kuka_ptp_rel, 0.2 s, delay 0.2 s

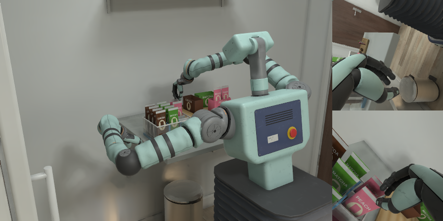R joints 128 32 -94 87 101 -83 109, 571 65 186, 8 0 -100, 100 5 8, 13, tips 13 27 104, 20 52 105, 5 52 105. L joints 13 73 5 100 145 -96 -69, 433 376 21, 33 -16 -93, 23 97 -8, 13, tips 12 -27 104, 21 -53 105, 5 -52 105. Torso joints 182. Base. Camera -855 918 701, 83 -45 -33, -49 -87 -2

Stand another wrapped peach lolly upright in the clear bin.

R: PTP_REL {A1 -1.68, A2 5.65, A3 0.23, A4 2.93, A5 -1.41, A6 1.23, A7 -3.09}
R: GRIP(13.1)
L: GRIP(13.9)
